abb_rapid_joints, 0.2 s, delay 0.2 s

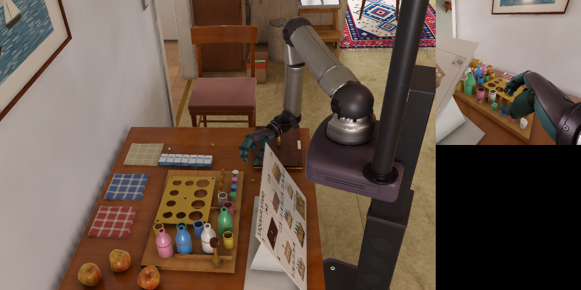R joints 45 76 0 100 -105 -74 33, 407 -50 149, 6 68 -73, 73 47 50, 26, tips 15 26 125, 24 67 125, 6 67 125, -10 40 67, -21 39 59. Torso joints 838. Base. Camera -109 1114 1200, 39 -69 -61, -89 -44 -7
MoveAbsJ [44.8,76.2,0.5,100.2,-105.2,-74.1,33.2], vmax, fine, tool0;
g_MoveTo 26.1;
Set_thumb [14.9,25.8,124.7];
Set_index [23.6,66.9,124.9];
Set_middle [6.0,66.9,124.9];
Set_ring [-10.0,40.2,66.6];
Set_little [-21.1,38.8,59.4];
Set_torso [838.4];
Set_base [0.0,0.0,0.0];

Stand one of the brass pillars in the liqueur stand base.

MoveAbsJ [45.0,76.1,0.4,100.5,-105.3,-74.2,33.0], vmax, fine, tool0;
g_MoveTo 26.3;
Set_thumb [15.1,26.4,125.0];
Set_index [23.6,67.1,125.0];
Set_middle [6.0,67.1,125.0];
Set_ring [-10.2,40.4,65.9];
Set_little [-21.6,38.5,60.0];
Set_base [32.6,15.6,3.7];
